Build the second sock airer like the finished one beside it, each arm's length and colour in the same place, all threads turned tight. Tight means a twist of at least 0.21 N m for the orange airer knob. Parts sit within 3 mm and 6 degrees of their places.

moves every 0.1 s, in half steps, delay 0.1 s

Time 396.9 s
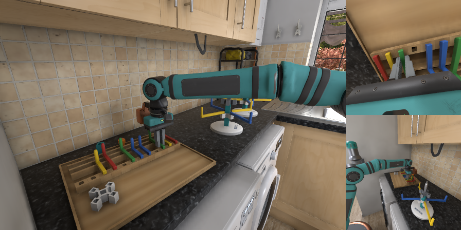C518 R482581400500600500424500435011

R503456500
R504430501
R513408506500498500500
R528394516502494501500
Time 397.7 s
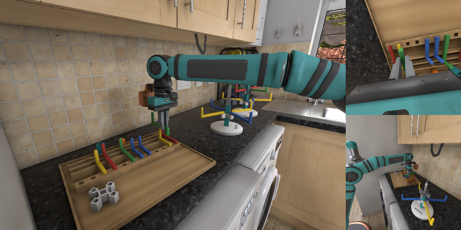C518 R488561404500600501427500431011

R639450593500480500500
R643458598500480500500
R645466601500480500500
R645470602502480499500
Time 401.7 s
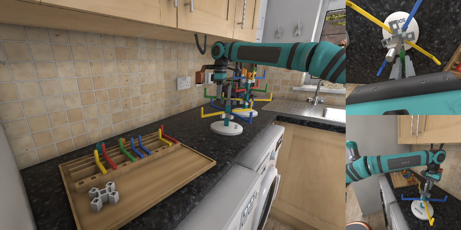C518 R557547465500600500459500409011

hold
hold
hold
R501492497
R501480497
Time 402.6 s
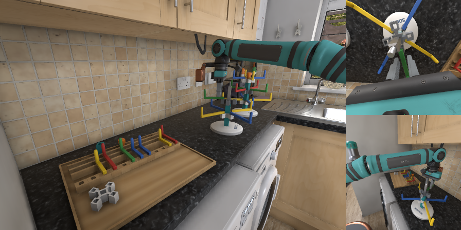C518 R557544465500600500459500409022

R472494412496516491500
R451512386494520492500
R426524376496522493500
R404534377498524496500
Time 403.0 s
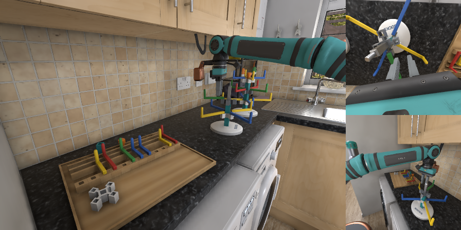C518 R553542454504600498452500412022

R386538384500524500500
R377540391500524504500
R372540396501524504500
R368542400502524506500
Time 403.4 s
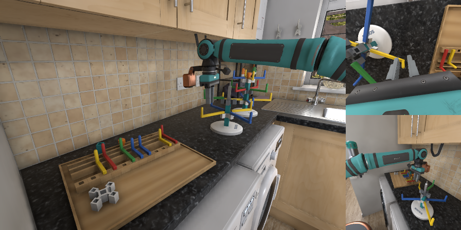C518 R537548436505600497441501419022

R365546404504524505500
R365552409504522505500
R372562416502522506500
R382570424501520504500
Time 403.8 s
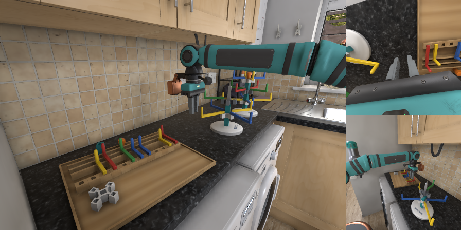C518 R516555421503600499432501427022

R404580437501516504500
R431588454
R459590471500506503500
R481584483
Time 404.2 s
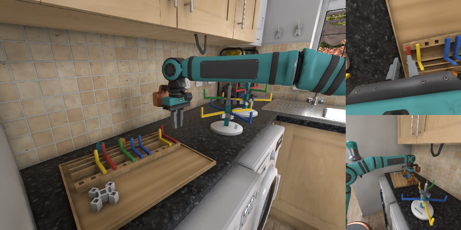C518 R499567411501600500425501434022

R492570493
R500550497
R503530500
R503514500
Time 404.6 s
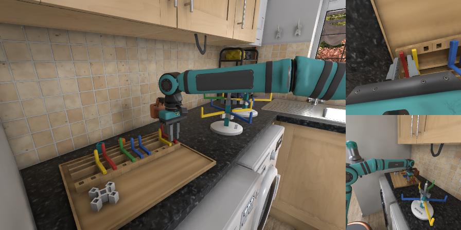C518 R496579409500600499424500435022

hold
hold
hold
hold
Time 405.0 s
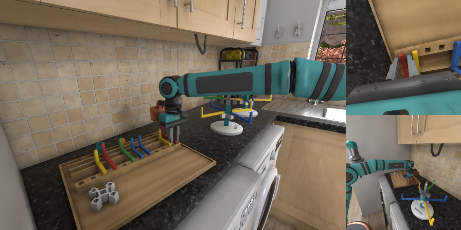C518 R496582409500600499424500435022

hold
hold
R504496501
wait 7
R503496497500500500478
hold
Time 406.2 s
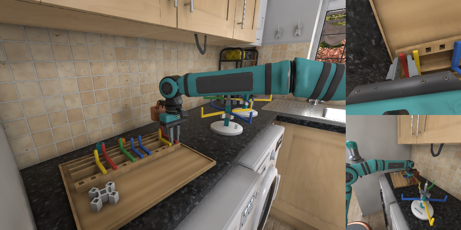C518 R496582409500600499424500435022

hold
R503496500
R503490500
R503480500
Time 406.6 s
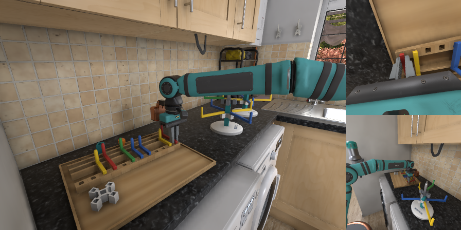C518 R496581409500600499424500435011

R503458500
R503434500
R512414505502492501500
R525402514502480501500
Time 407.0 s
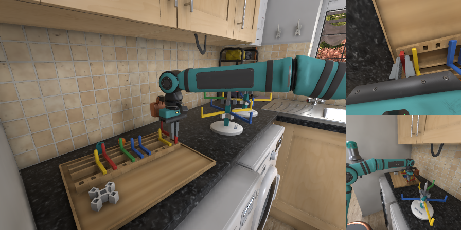C518 R496575409500600499424500435011

R549400526500462500500
R575400542500440500500
R594402553500422500500
R609406562500410500500
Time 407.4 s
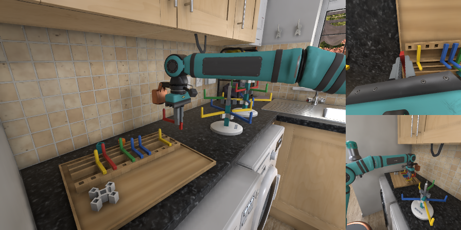C518 R504561413500600500440500420011

R614412566500404500500
R617420569500402500500
R620424571500400500500
R623428571502400500500
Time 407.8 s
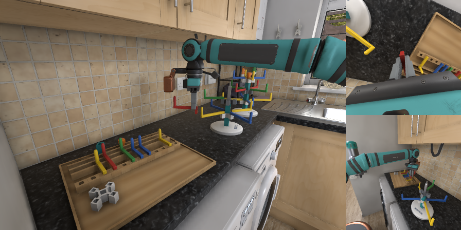C518 R521547424500600499487499401011

R621430572502398500500
R623432571502398500500
R622438570500398500500
R621442571500400500500
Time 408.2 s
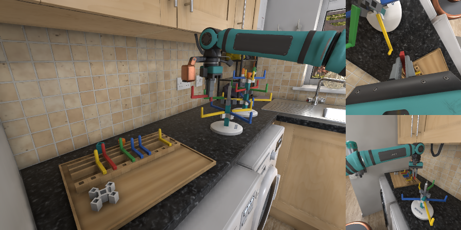C518 R539537435499600500540500408011

R615452569501404498500
R606466565501414498500
R589484557501428499500
R571508547502444499500
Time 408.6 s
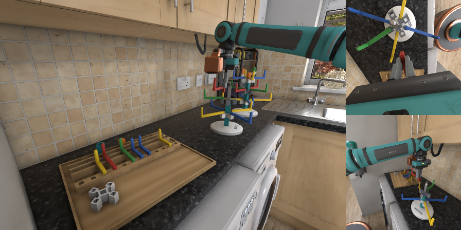C518 R556530446499600500579500439011

R550530533502460499500
R530550519
R515552508502488499500
R507546501
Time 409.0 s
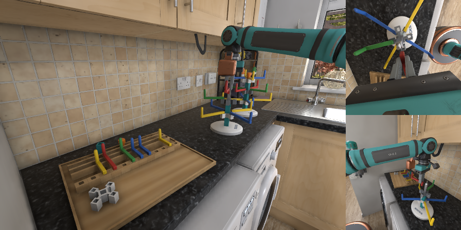C518 R564535451500600500591500458011

R504530500
R502514499500500500500
hold
hold
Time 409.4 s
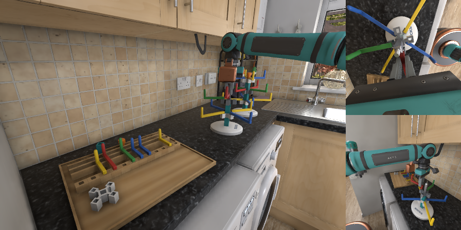C518 R564540451500600501591500459011

hold
hold
hold
R501498497
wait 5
R501502497
R500508496
R500516496
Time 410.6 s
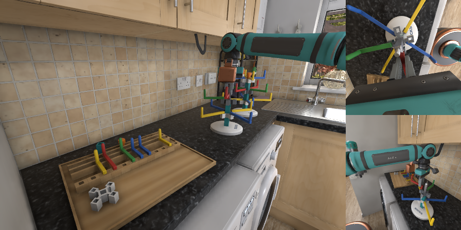C518 R564540451500600500591500459011

R501522497
R501526497
R502528499
R502524499
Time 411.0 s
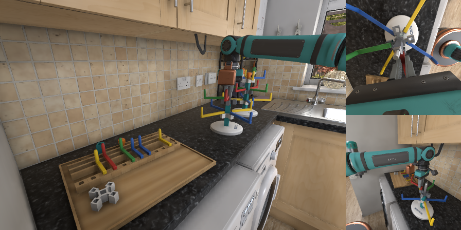C518 R564544451500600500591500459011

R502518499
hold
hold
hold
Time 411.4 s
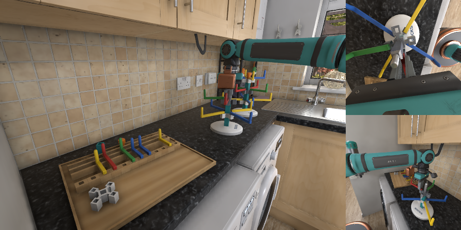C518 R564547451500600500591500459011

hold
R501498497500500500511
hold
hold
hold
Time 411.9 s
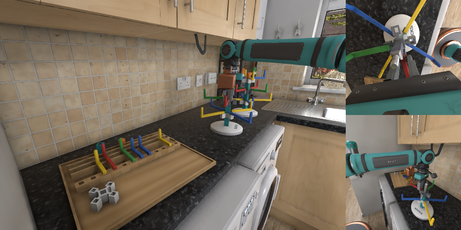C518 R564547451500600500591500459022

R502490499
R502478499
R499462498500502500500
R493446494500504500500
R475446485500512500500
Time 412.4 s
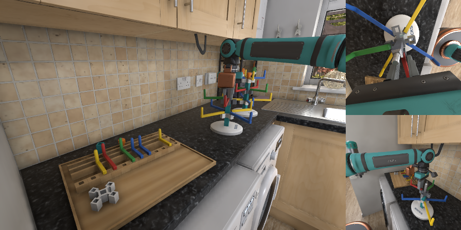C518 R564545451500600500591500458022

R448456473500524500500
R416476454500538500500
R388498437500552500500
R369512420500562500500
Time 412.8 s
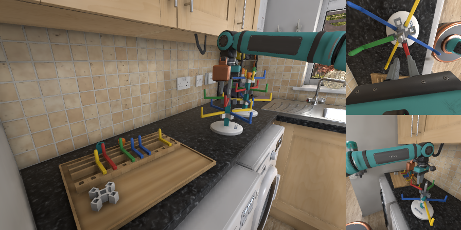C518 R558538448500600500586500449022

R363520407500566500500
R362524399500568500500
R362528395500568503500
R363530393500568503500
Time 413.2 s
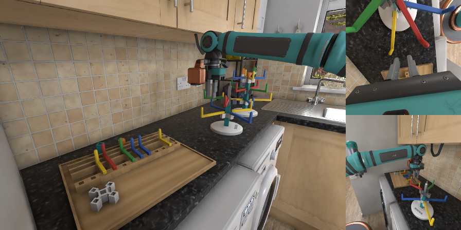C518 R537541435501600500564499423022

R363532393501568503500
R364532391499568502500
R364534393499568502500
R364536392499568502500
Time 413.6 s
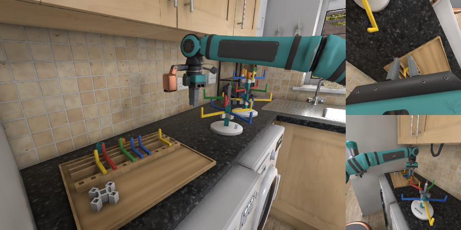C518 R515546419501600500533500405022

R366536393499568504500
R365536391499568504500
R366536392500568504500
R366538393500568502500
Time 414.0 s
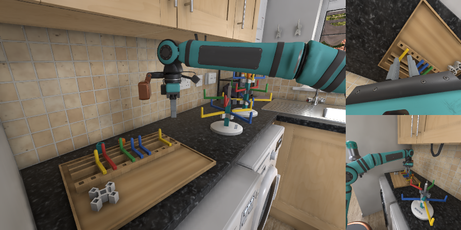C518 R494552402500600500496500400022

R367540394500568500500
R368542394500568500500
R367542394498568501500
R372544398499566503500
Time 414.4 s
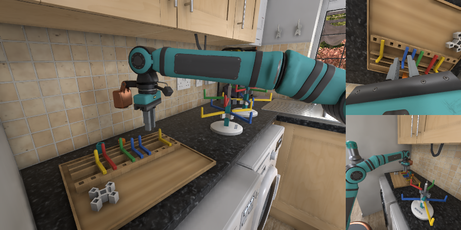C518 R473558386500600500461501408022

R380546404499560503500
R398552419500552500500
R422560437500540500500
R448568458500528500500
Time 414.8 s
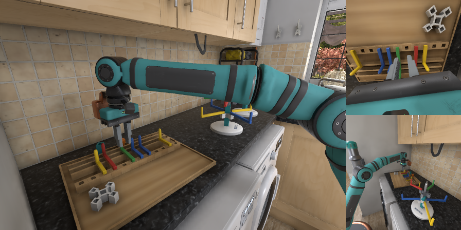C518 R453566371500600500433500426022

R474572475
R490564488
R498552496
R501532498
